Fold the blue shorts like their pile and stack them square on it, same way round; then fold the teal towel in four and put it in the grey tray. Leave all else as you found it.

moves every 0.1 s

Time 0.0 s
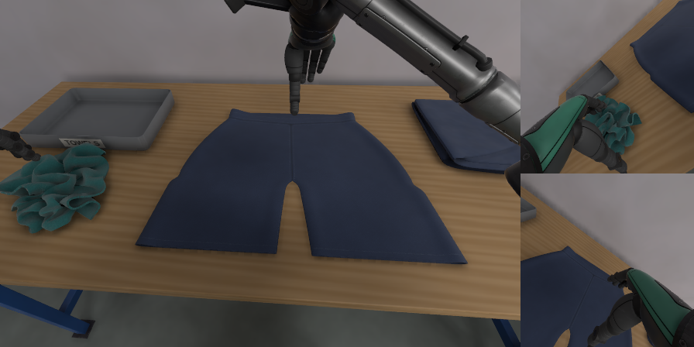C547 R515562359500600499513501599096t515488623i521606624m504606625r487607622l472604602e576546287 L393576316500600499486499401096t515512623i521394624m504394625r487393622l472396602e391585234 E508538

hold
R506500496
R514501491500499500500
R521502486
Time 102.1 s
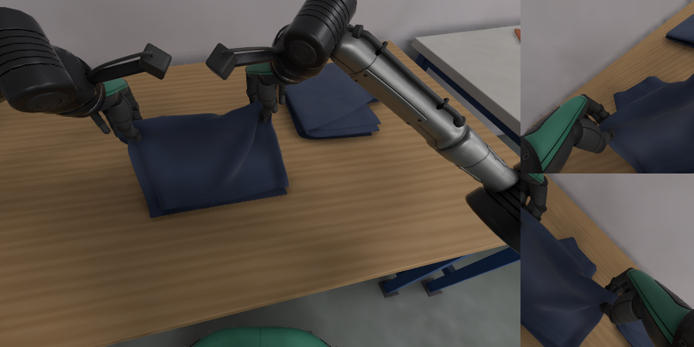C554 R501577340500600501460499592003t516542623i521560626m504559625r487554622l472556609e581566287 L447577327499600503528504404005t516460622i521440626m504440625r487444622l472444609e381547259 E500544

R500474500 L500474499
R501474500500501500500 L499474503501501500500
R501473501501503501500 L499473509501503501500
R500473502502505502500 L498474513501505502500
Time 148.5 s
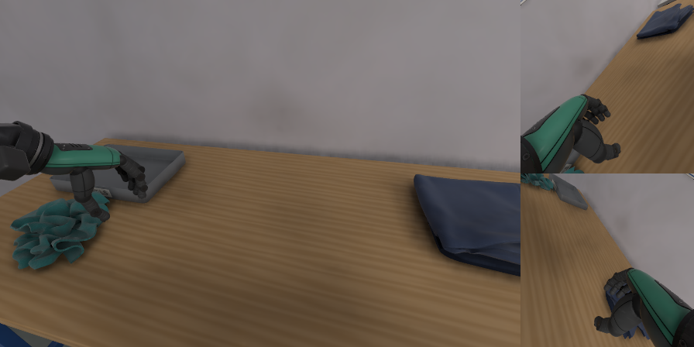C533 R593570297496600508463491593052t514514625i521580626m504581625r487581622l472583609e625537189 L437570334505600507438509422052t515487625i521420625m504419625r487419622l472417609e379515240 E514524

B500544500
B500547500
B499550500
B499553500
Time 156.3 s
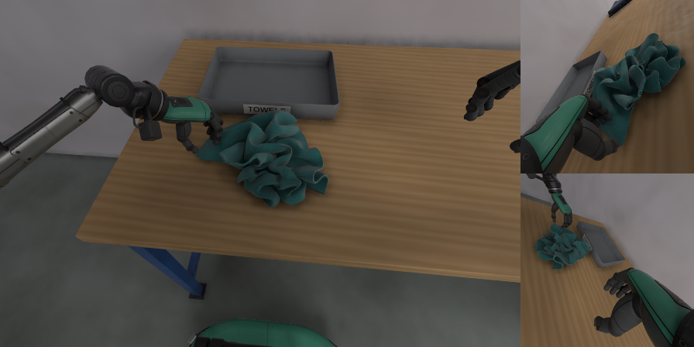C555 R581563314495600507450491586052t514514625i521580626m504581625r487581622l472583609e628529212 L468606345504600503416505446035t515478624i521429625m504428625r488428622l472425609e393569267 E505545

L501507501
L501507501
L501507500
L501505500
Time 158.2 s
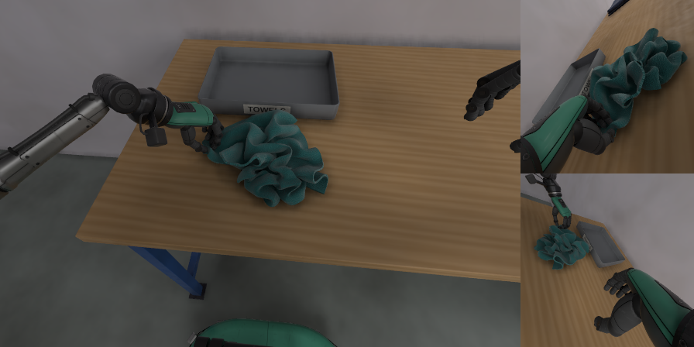C555 R581563314495600507450491586052t514514625i521580626m504581625r487581622l472583609e628529212 L469610345505600503416506446008t516461621i521440624m504436624r488439622l472437609e394571267 E505545

Ll500503500
Lm500504499r500502500
Lt500496499i499504499r500502500l500502500
hold
hold
Lt500495498m501504499r500501500l500501500
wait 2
Lt500495499
hold
Li500504499
Li500505499r500501500l500501500
Lt500495498m500504499
Lt500494498r500502500
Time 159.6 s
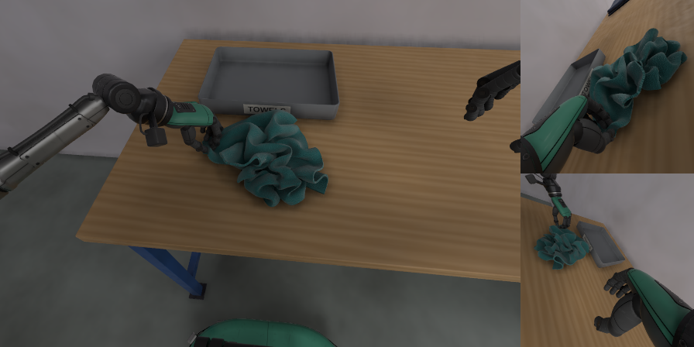C555 R581563314495600507450491586052t514514625i521580626m504581625r487581622l472583609e628529213 L469610345505600503416506446005t516460622i521442624m504440624r488443622l472442609e394571267 E505545

hold
Li500505499l500501500
hold
hold
Lt500493498m500503500
hold
Li500506498m500503499r500501499l500501500
Lt501492497m500504499
Lr500501500
Lr500501500
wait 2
L500497500
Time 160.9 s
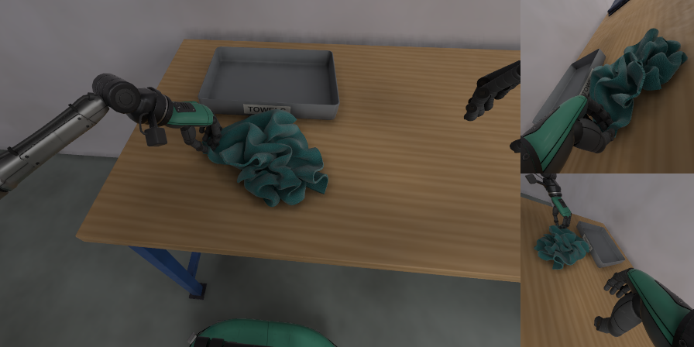C555 R581563314495600507450491586052t514514625i521580626m504581625r487581622l472583609e628529213 L469610346505600503416506446003t516460622i521442625m504442625r488446622l472444609e394571267 E505545

L501492500
L502487501
L502483501i499507498l500501500
L503481501
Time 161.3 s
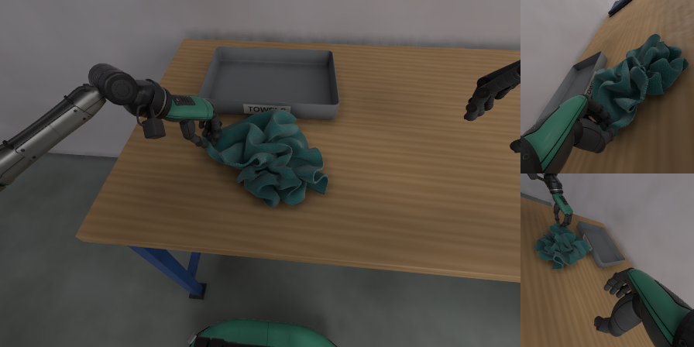C555 R581563314495600507450491586052t514514625i521580626m504581625r487581622l472583609e628529212 L469606346504600503416505446002t516460622i521442625m504443625r488446621l472444609e394569268 E505545

L503481501
L503481502r500501500
L503481502m500502499
L503481502
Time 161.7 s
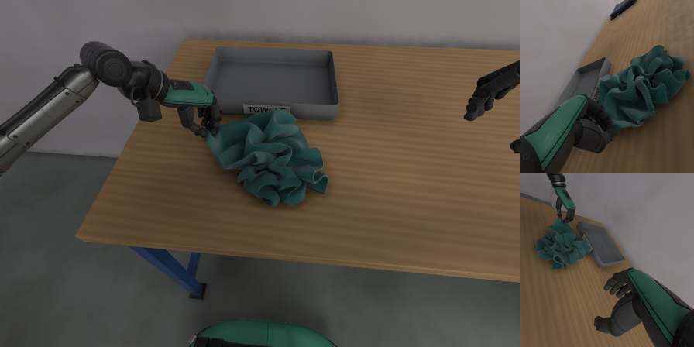C555 R581563314495600507450491586052t514514625i521580626m504581625r487581622l472583609e628529212 L471597346504600503416505446002t516460622i520442625m504443624r488447622l472445609e395568271 E505545

L502483501
L502485501
L502489500
L501493500
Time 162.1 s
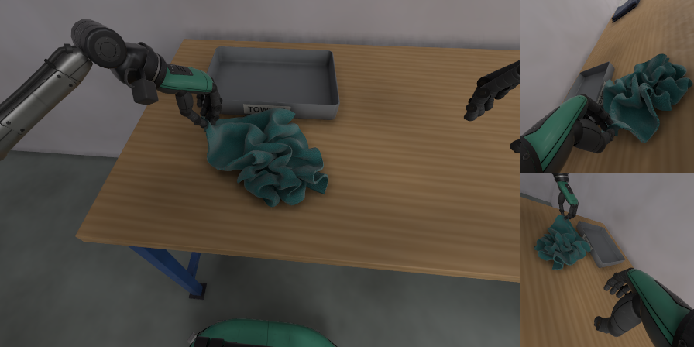C555 R581563314495600507450491586052t514514625i521580626m504581625r487581622l472583609e628529212 L472591347504600503416505446002t516460622i520442625m504443624r488447621l472445609e395566273 E505545

hold
hold
hold
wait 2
L503494499500500499500
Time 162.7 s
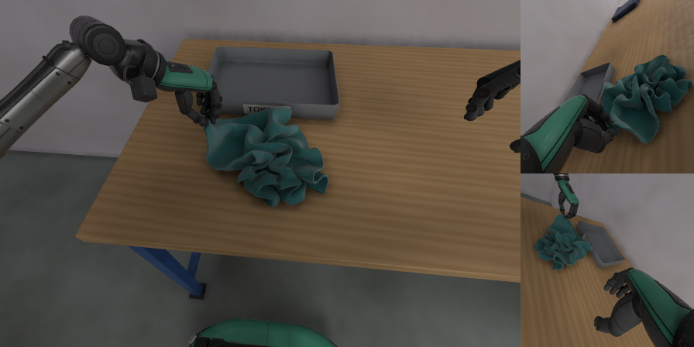C555 R581563314495600507450491586052t514514625i521580626m504581625r487581622l472583609e628529212 L472590347504600503416505446002t516460622i520442625m504443624r488447621l472445609e395566273 E505545

L505488498501500498500
L507484498502500497500
L508482498502500497500
L509480497502500497500
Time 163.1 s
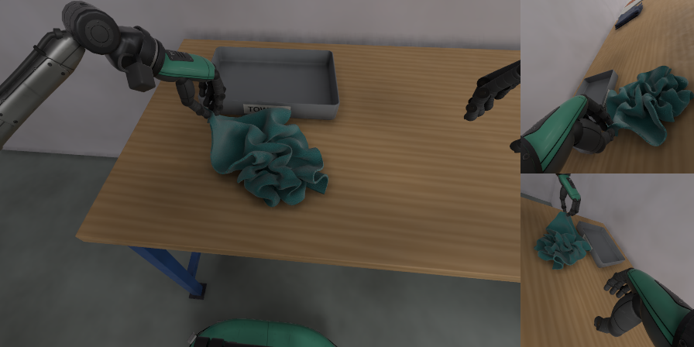C555 R581563314495600507450491586052t514514625i521580626m504581625r487581622l472583609e628529212 L475584346508600505416509446002t516460622i520442625m504443624r488447621l472445609e396566274 E505545

L509478497502500496500
L509476497502500496500
L510474496502500496500
L511472496503500496500
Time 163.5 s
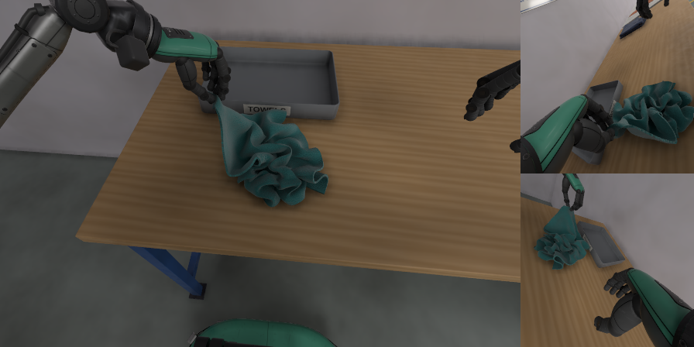C555 R581563314495600507450491586052t514514625i521580626m504581625r487581622l472583609e628529212 L479572345514599509417517447002t516460622i520442625m504443624r488447621l472445609e397564276 E505545

L511471496503500496500
L511469497503500495500
L511467497503501495500t501492498
L511465497503501495500
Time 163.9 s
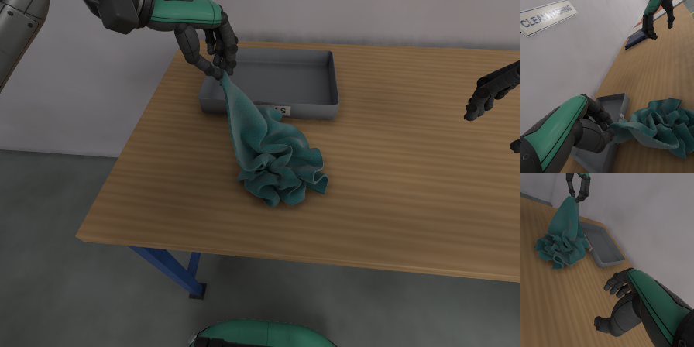C555 R581563314495600507450491586052t514514625i521580626m504581625r487581622l472583609e628529212 L484560344520597513418524448002t516460622i520442625m504443624r488447621l472445609e399562280 E505545

L511464496503500495500
L511463496503500495500t501492497i500508497m500503499r500501500l501501500
L511462496503500495500
L511461497503500495500
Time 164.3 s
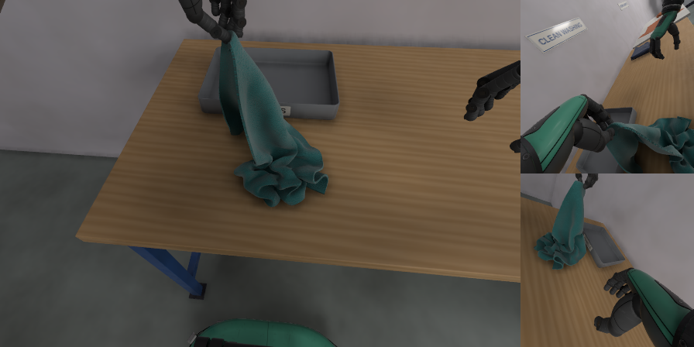C555 R581563314495600507450491586052t514514625i521580626m504581625r487581622l472583609e628529212 L489543342528594518420533449001t516459622i521442625m504443624r488448621l473446609e402559285 E505545

L511460497503500495500e508485513
L510459497503500495500
L510458496503500495500
L510458497503500495500
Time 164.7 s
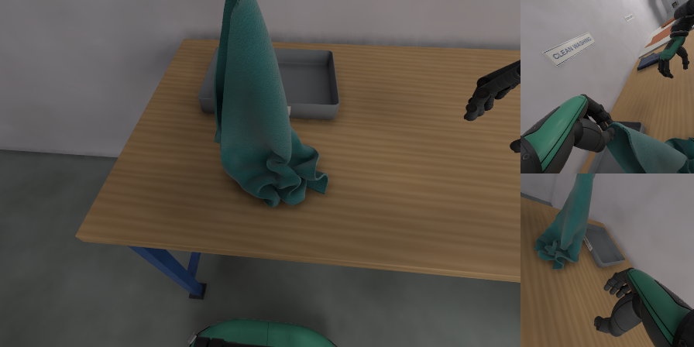C555 R581563314495600507450491586052t514514625i521580626m504581625r487581622l472583609e628529212 L494527341533592521423540451001t516459622i521442625m504443624r488448621l473446609e406552291 E505545

L509459497503500495500
L508460497503500495500
L508460497503500495500
L508461498503500495500
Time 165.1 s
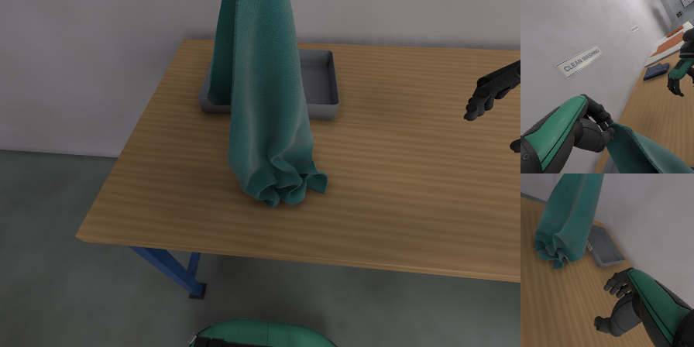C555 R581563314495600507450491586052t514514625i521580626m504581625r487581622l472583609e628529212 L498507340540588525426548453001t516459622i521442625m504443625r488448621l473446609e412544296 E505545

L508462498503500496500
L507463498503500496500
L506465497503500496500
L505467498502500496500
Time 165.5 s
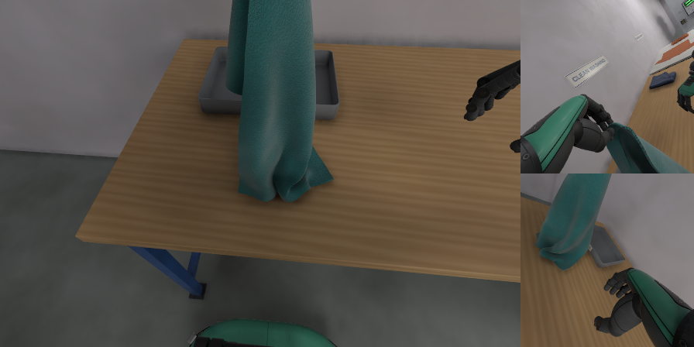C555 R581563314495600507450491586052t514514625i521580626m504581625r487581622l472583609e628529212 L501492339545585529429553455001t516459622i521442625m504443625r488448621l473446609e417535299 E505545

L505470498502499496500
L505473498502499497500
L504477499502500498500
L502486499
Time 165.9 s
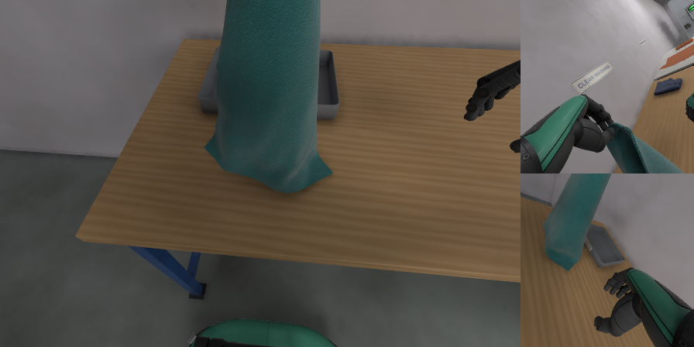C555 R581563314495600507450491586052t514514625i521580626m504581625r487581622l472583609e628529212 L503481339548582531431557456001t516459622i521442625m504443625r488448621l473446609e422528301 E505545

L500495500
L499499500
hold
hold
